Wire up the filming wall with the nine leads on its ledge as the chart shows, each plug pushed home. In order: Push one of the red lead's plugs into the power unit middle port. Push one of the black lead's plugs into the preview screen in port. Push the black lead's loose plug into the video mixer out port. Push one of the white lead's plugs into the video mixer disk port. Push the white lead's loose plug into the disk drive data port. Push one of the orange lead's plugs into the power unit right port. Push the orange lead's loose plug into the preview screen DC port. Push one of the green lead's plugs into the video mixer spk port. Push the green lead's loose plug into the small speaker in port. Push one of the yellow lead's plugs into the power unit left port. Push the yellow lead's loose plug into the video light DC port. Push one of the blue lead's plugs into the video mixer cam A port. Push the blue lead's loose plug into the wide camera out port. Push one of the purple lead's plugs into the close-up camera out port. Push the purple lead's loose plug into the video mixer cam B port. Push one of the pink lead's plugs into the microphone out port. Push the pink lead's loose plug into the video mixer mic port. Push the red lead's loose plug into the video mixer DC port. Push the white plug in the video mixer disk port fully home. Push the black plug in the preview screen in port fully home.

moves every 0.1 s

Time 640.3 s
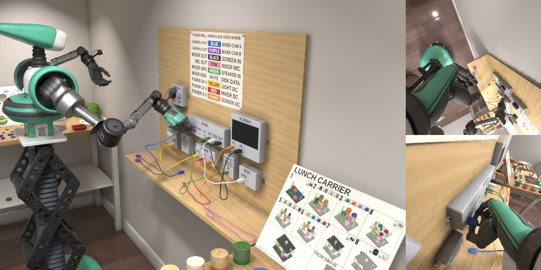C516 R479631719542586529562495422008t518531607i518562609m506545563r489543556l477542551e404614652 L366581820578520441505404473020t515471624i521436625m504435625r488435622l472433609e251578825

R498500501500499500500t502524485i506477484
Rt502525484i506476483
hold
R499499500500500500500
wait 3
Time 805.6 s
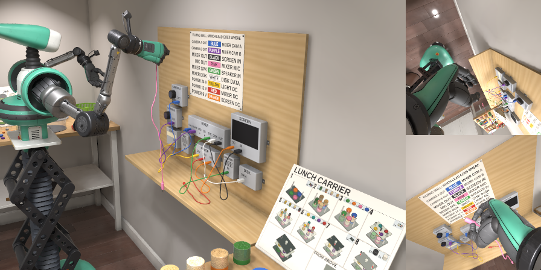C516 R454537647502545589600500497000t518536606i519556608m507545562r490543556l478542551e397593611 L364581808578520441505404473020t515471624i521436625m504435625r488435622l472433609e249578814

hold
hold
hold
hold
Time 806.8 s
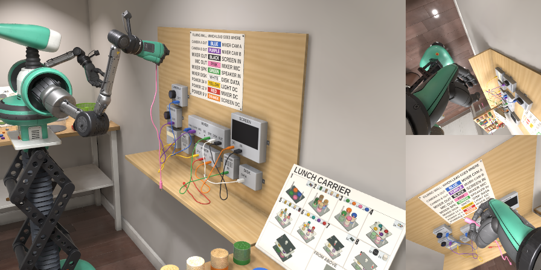C516 R454537647502545589600500497000t518536606i519556608m507545562r490543556l478542551e397593611 L364581808578520441505404473020t515471624i521436625m504435625r488435622l472433609e249578814

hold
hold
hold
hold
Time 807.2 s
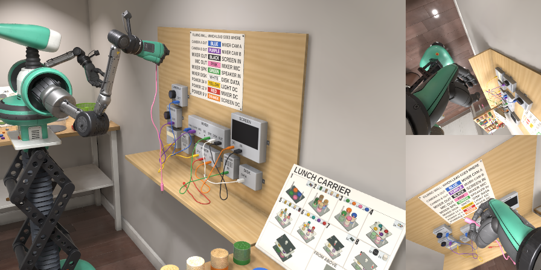C516 R454537647502545589600500497000t518536606i519556608m507545562r490543556l478542551e397593611 L364581808578520441505404473020t515471624i521436625m504435625r488435622l472433609e249578814

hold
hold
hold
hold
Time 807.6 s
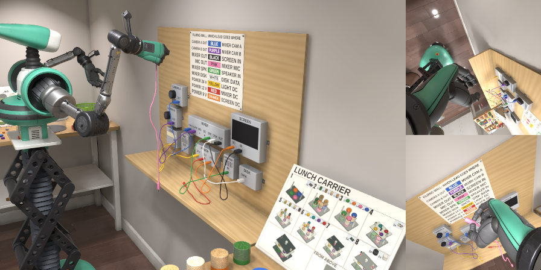C516 R454537647502545589600500497000t518536606i519556608m507545562r490543556l478542551e397593611 L364581808578520441505404473020t515471624i521436625m504435625r488435622l472433609e249578814

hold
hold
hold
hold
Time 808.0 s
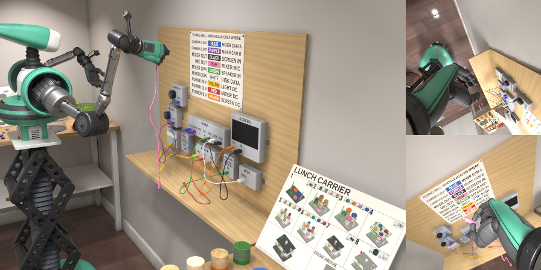C516 R454537647502545589600500497000t518536606i519556608m507545562r490543556l478542551e397593611 L364581808578520441505404473020t515471624i521436625m504435625r488435622l472433609e249578814

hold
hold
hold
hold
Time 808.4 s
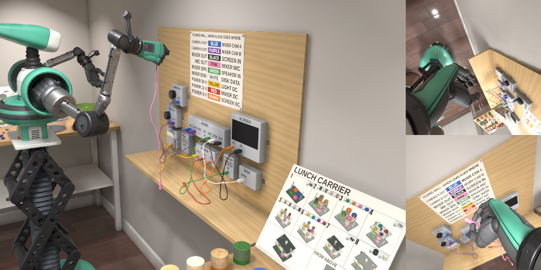C516 R454537647502545589600500497000t518536606i519556608m507545562r490543556l478542551e397593611 L364581808578520441505404473020t515471624i521436625m504435625r488435622l472433609e249578814

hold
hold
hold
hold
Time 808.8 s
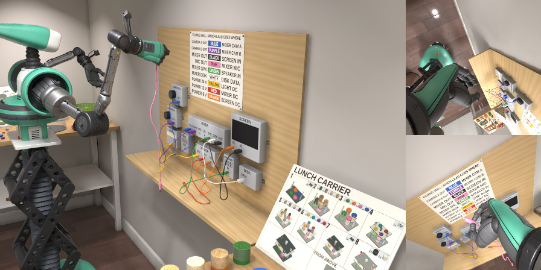C516 R454537647502545589600500497000t518536606i519556608m507545562r490543556l478542551e397593611 L364581808578520441505404473020t515471624i521436625m504435625r488435622l472433609e249578814

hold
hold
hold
R498500503
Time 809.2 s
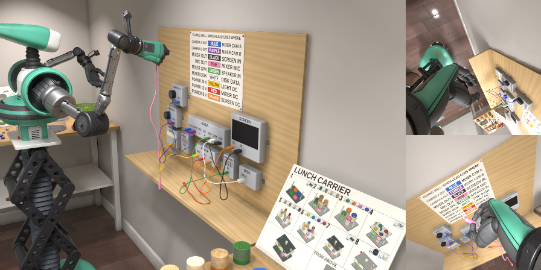C516 R454537647502545589600500497000t518536606i519556608m507545562r490543556l478542551e397593611 L364581808578520441505404473020t515471624i521436625m504435625r488435622l472433609e249578814

R497500506
R495499510
R493499513
R490500517
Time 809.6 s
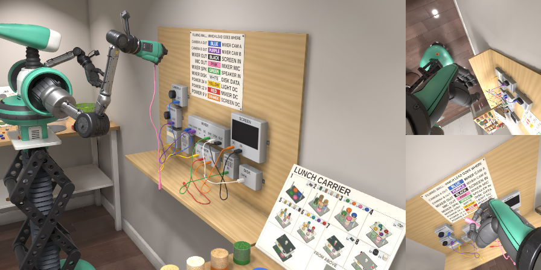C516 R452536651503545589600500497000t518536606i519556608m507545562r490543556l478542551e397594612 L364581808578520441505404473020t515471624i521436625m504435625r488435622l472433609e249578814

R489500520
R487499523
R485500527
R483500530
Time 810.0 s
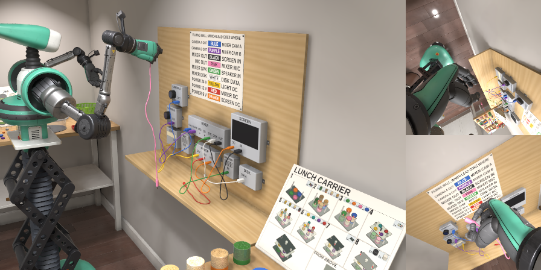C516 R446537662503545589600500497000t518536606i519556608m507545562r490543556l478542551e397597613 L364581808578520441505404473020t515471624i521436625m504435625r488435622l472433609e249578814

R482500534
R480499537
R478499540t502511495i502489494
R476499544t502512494i502488493
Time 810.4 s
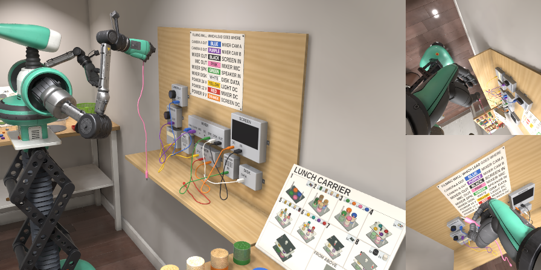C516 R437537678503546589600500497000t518536606i519556608m507545562r490543556l478542551e398597614 L364581808578520441505404473020t515471624i521436625m504435625r488435622l472433609e249578814

R476499547t503514492i503486491
R478499548t503517490i503484488
R480500549t503519488i502481486
R482499550t503521487i504480485e510478504
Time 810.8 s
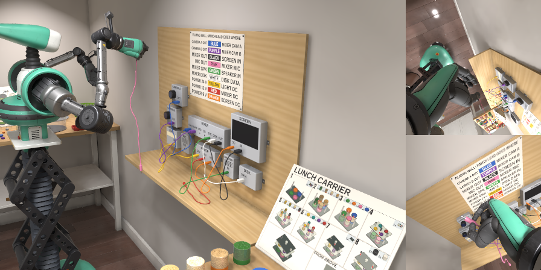C516 R427537698503546589600500497000t519536606i519556608m507545562r490543556l478542551e400590614 L364581808578520441505404473020t515471624i521436625m504435625r488435622l472433609e249578814

R485499550501499500500t503523484i505479483
R488499550
R491499551
R493498552t503522485
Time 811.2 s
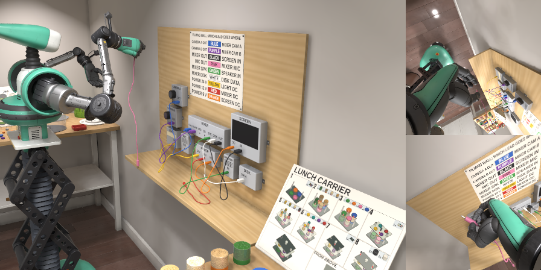C516 R421537719502546589600500498000t519536606i519556608m507545562r490543556l478542551e407582623 L364581808578520441505404473020t515471624i521436625m504435625r488435622l472433609e249578814

R495499553
R498499553
R500499553
R503499553
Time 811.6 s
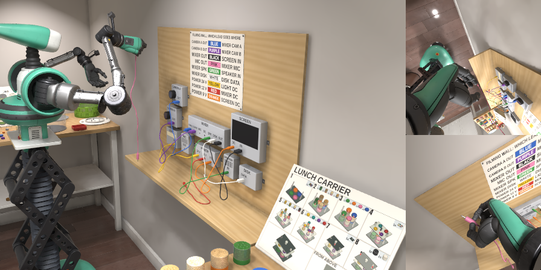C516 R420536742502546589600500498000t519536606i519556608m507545562r490543556l478542551e414578643 L364582808578520441505404473020t515471624i521436625m504435625r488435622l472433609e249578814

R505499553
R507499551
R508499548
R508500544
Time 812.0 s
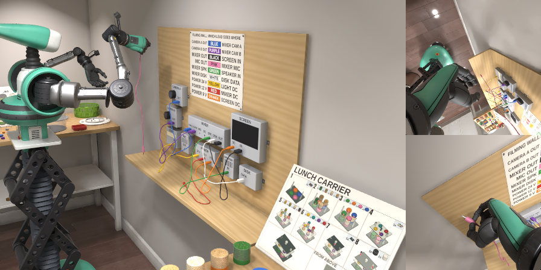C516 R422536761502546589600500498000t519536606i519556608m507545562r490543556l478542551e415575661 L364582808578520441505404473020t515471624i521436625m504435625r488435622l472433609e249578814

R507499540
R507499535
R506501530e496493521
R504512521499501500500e498500510
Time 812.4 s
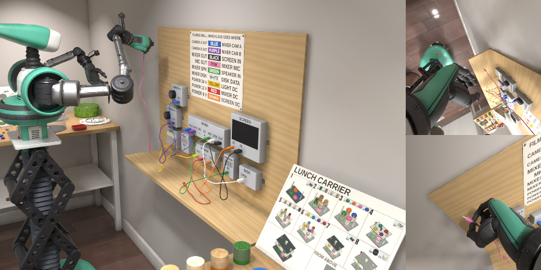C516 R424537776502546589600500498000t519536606i519556608m507545562r490543556l478542551e413572672 L364582808578520441505404473020t515471624i521436625m504435625r488435622l472433609e249578814

R501524511498502500500
R499532502497502500500t502521486i505480485
R498533497497502500500t502517489i504483488r500500499l500500499
R498533493496502500500t501513493i503487492m500501499r500501498
